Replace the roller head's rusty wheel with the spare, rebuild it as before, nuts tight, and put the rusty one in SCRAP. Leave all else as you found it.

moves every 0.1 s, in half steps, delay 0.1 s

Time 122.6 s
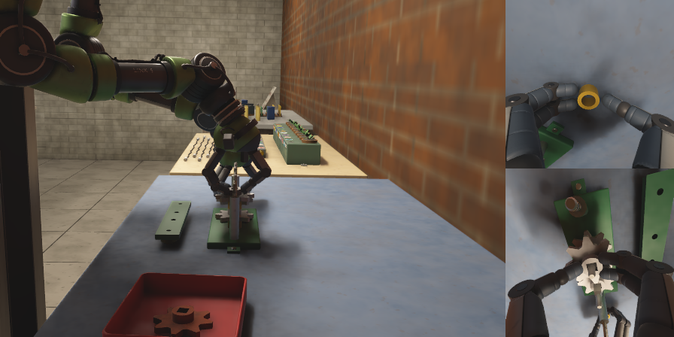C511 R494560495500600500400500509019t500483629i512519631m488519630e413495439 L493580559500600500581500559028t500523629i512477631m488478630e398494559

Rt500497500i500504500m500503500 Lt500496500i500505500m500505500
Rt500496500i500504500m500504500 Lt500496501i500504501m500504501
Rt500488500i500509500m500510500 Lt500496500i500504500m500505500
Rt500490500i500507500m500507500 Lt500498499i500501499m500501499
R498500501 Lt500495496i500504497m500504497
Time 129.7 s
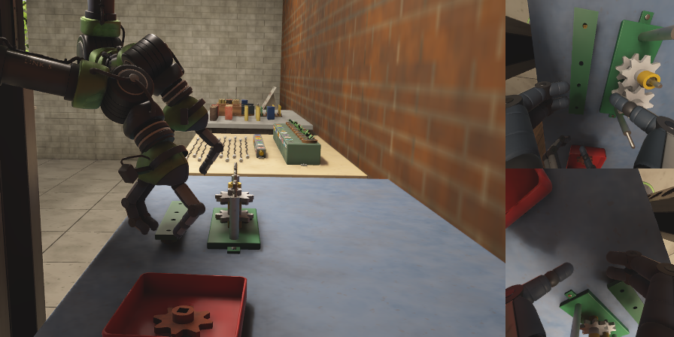C511 R466567450500600500412500548042t500470629i512529631m488529631e375483428 L467553502501600500600499507053t500535633i512466634m488465634e406493575

L475596495498508501500
L487580498
L493560501500506500500
L497534500
L498518501500502500500
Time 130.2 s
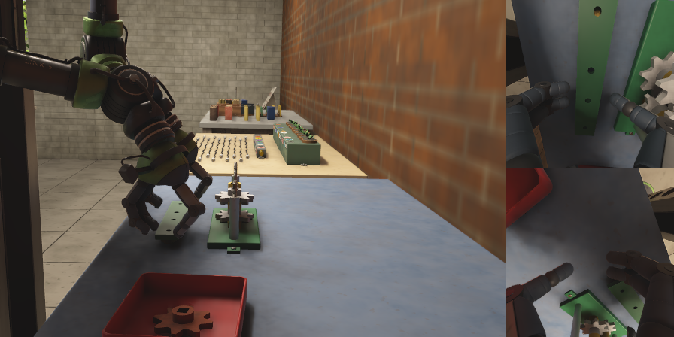C511 R466567449500600500412500548042t500470629i512529631m488529631e375483428 L463569501500600500600500503053t500535633i512466634m488465634e408493576

hold
hold
hold
hold
L500516500
L500532500
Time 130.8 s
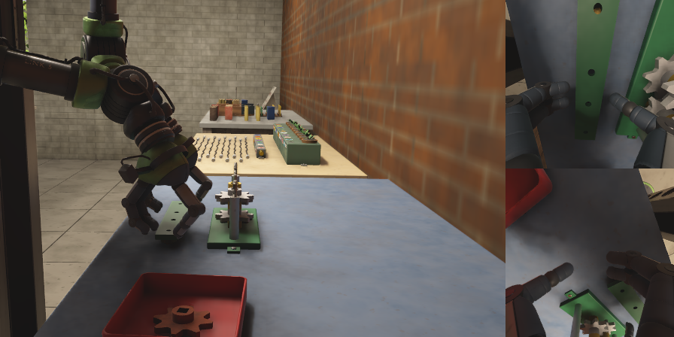C511 R466567450500600500412500548042t500470629i512529631m488529631e375483428 L463571501500600500600500502053t500535633i512466634m488465634e408493576

L500542500
L500540500
L500528500
hold
L498506501
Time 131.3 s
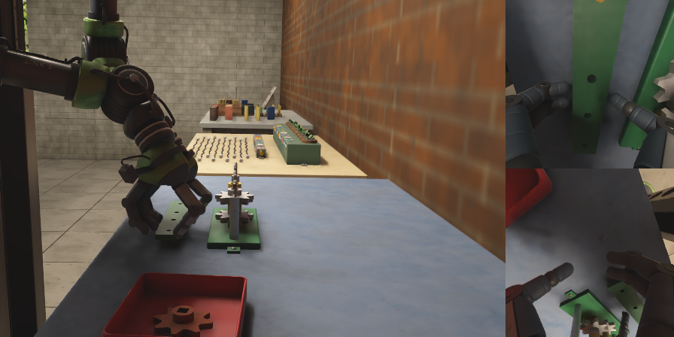C511 R466567449500600500412500548042t500470629i512529631m488529631e375483428 L463577501500600500600500502053t500535633i512466634m488465634e409494574

hold
hold
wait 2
Lt500495496i500505496m500505496
hold
Lt500496497m500504497
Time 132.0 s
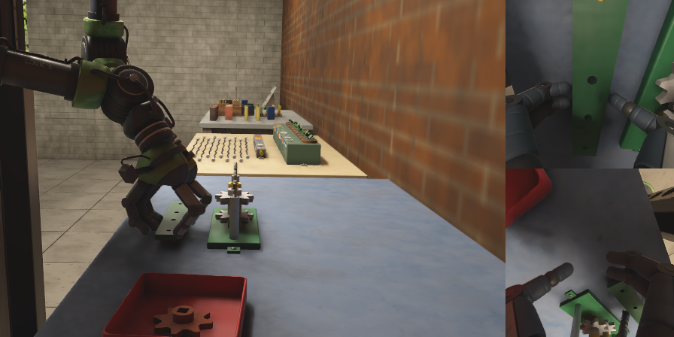C511 R466567449500600500412500548042t500470629i512529631m488529631e375483428 L463578501500600500600500502047t500533631i512468632m488468632e409494574

Lt500496499i500503499m500504499
Lt500498500i500501500m500501500
Lt500494498i500504499m500504499
Lt500489495i500508497m500508497
Lt500486493i500511496m500510496
L500492500t500488494
L500482500t500487494i500512496m500511496
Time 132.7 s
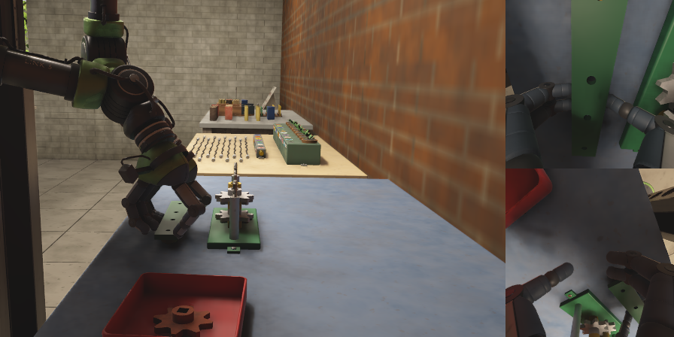C511 R466567450500600500412500548042t500470629i512529631m488529631e375483428 L463578502500600500600500502038t500527628i512472630m488472630e409494574

L503454500
L506418500
L511390501498500501500t500488495
L520376501
L535382501
